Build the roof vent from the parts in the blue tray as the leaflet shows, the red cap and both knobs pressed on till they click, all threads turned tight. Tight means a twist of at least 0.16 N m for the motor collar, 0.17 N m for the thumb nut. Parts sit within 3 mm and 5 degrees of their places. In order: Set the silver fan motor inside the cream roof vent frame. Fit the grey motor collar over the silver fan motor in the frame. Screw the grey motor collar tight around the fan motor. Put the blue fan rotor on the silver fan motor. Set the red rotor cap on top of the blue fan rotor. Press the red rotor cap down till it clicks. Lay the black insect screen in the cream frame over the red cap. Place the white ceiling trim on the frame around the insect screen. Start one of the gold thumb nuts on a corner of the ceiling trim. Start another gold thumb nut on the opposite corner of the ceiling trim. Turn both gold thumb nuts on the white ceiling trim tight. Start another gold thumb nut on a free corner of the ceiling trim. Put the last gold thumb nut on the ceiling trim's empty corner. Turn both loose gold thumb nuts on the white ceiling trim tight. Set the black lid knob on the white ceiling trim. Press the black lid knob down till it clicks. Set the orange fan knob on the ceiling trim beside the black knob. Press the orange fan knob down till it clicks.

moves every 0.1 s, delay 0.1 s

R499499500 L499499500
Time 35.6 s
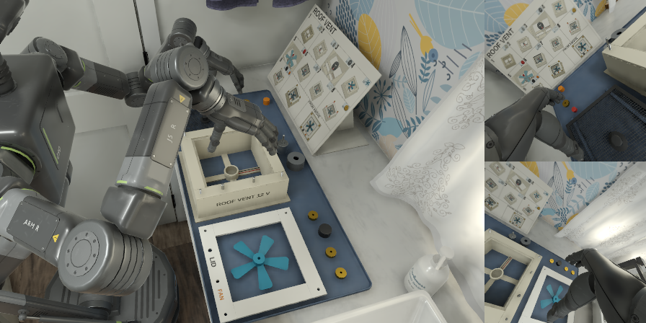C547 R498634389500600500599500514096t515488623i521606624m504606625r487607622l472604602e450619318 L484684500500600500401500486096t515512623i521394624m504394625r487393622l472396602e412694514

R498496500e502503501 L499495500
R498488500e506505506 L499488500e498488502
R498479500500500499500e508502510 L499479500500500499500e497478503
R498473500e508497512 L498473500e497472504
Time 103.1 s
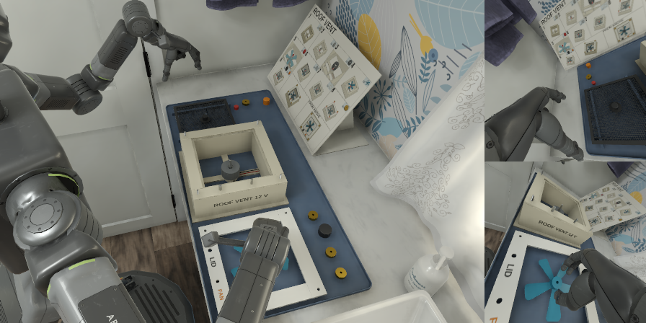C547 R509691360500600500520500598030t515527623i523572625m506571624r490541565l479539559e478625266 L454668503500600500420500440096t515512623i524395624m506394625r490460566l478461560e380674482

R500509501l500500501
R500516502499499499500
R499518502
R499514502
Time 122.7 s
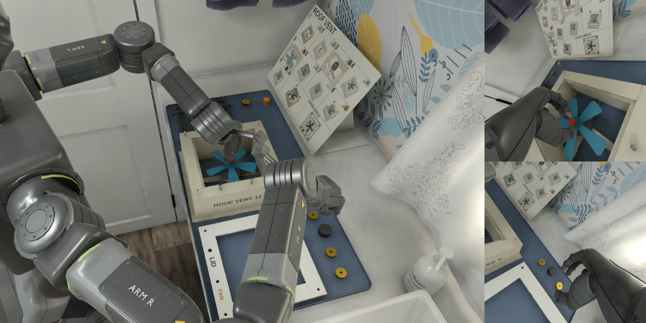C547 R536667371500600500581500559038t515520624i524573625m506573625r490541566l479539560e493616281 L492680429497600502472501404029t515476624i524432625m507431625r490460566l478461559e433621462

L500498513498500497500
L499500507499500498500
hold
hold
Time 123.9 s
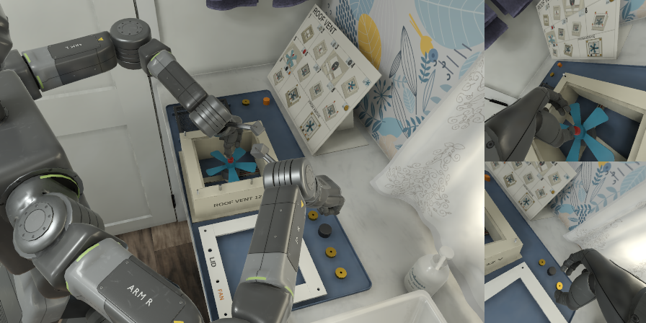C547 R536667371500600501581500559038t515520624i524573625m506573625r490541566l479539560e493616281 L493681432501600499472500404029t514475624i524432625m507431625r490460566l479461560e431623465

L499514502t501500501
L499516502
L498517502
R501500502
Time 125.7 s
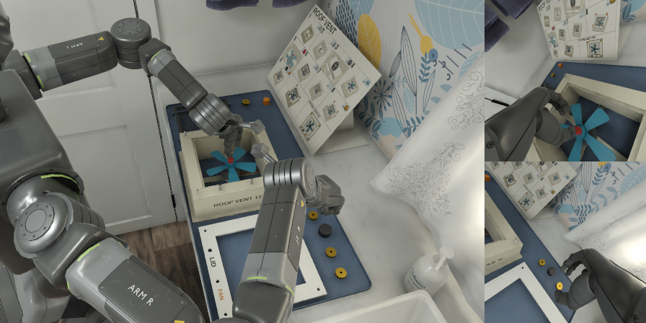C547 R536667371500600500581500559038t515520624i524573625m506573625r490541566l479539560e493616281 L493679432500600500472500404030t515476625i524431625m507431625r490460566l479461560e431622465

L494489511e496490506
L489489523
L484490535
L479494547
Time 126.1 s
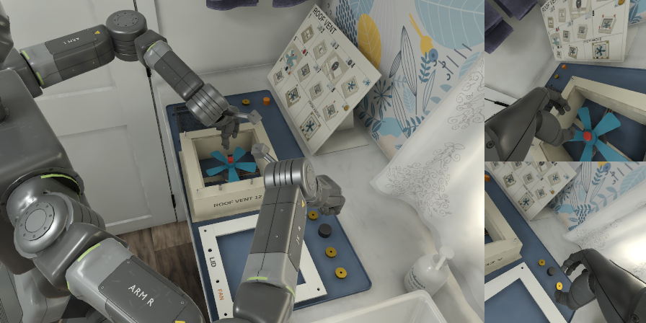C547 R536667371500600501581500559038t515520624i524573625m506573625r490541566l479539560e493616281 L489676441500600500472500404032t515476625i524430625m507430625r490460566l479461560e426619472

L477496552e466495536
L476502554e463497535
L477508553e463500531
L477518551e463508528
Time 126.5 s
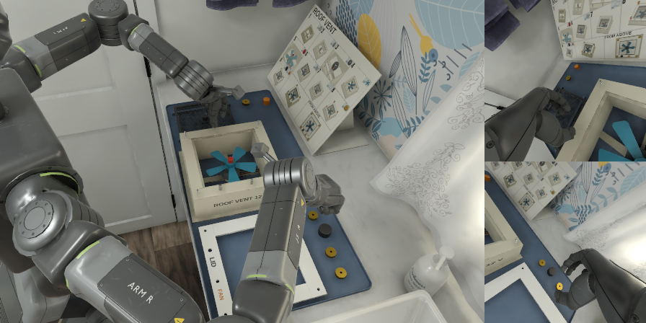C547 R536668371500600500581500559038t515520624i524573625m506573625r490541566l479539560e493616281 L480677462500600500472500404032t515476625i524430625m507430625r490460566l479461560e411618487

L479520547e464509524
L481523540e470510518
L485519533
L489514524
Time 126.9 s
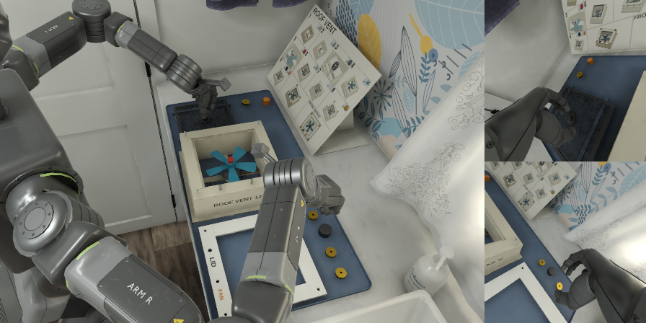C547 R536667371500600500581500559038t515520624i524573625m506573625r490541566l479539560e493616281 L472685479500600500472500404032t515476625i524430625m507429625r490460566l479461560e398622495

L492509516
L495504508
hold
L499499500
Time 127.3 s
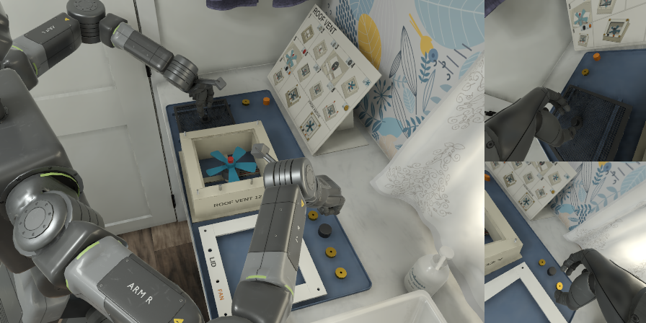C547 R536667371500600500581500559038t515520624i524573625m506573625r490541566l479539560e493616281 L471688483500600500472500404032t515476625i524430625m507429625r490460566l479461560e395623496

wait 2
L499507500
L499515499
L498519499
L498515500
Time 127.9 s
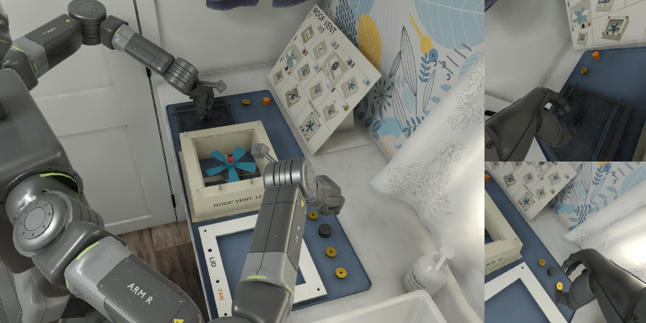C547 R536667371500600500581500559038t515520624i524573625m506573625r490541566l479539560e493616281 L471692483500600500472500404032t515476625i524430625m507429625r490460566l479461560e396626496

L499508500
L499502500
hold
hold
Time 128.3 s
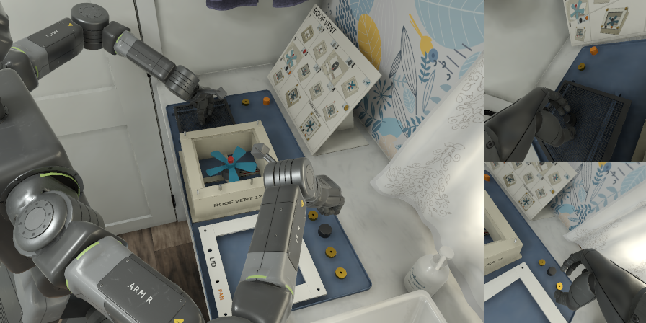C547 R536667371500600500581500559038t515520624i524573625m506573625r490541566l479539560e493616281 L471695483500600500472500404032t515476625i524430625m507429625r490460566l479461560e396627495

Lt500494500i500505500m500505500
hold
Lt500494500i500505500m500505500
Lt500495500i500505500m500505500
Lt500496500i500505500m500505500
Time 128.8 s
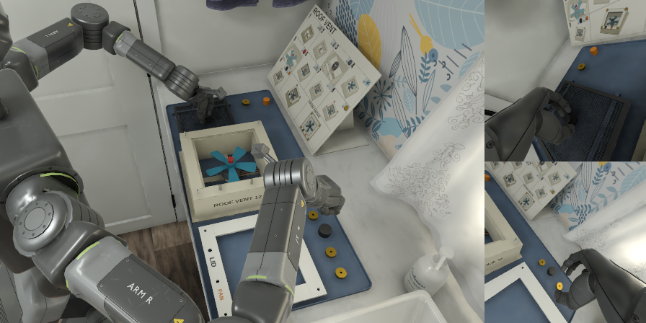C547 R536667371500600500581500559038t515520624i524573625m506573625r490541566l479539560e493616281 L471695483500600500472500404020t515470625i524435625m507435625r490460566l479461560e396627495

Lt500495500i500505500m500505500
Lt500495500i500505500m500505500
Lt500500499i500506500m499500500
Lt500494498i499502499m500502499
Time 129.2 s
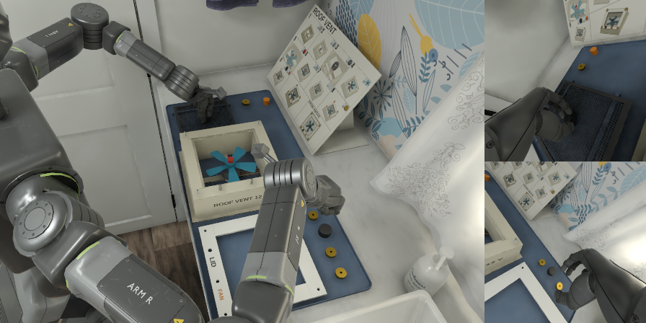C547 R536667371500600500581500559038t515520624i524573625m506573625r490541566l479539560e493616281 L471695483500600500472500404012t515467625i524441626m507440626r490460566l479461560e396627495

Lt501488496i499504498m500504498r500500497l500500498
Li499503498
Lr500500497l501500497
L499495500i499505498m499505498r500500497
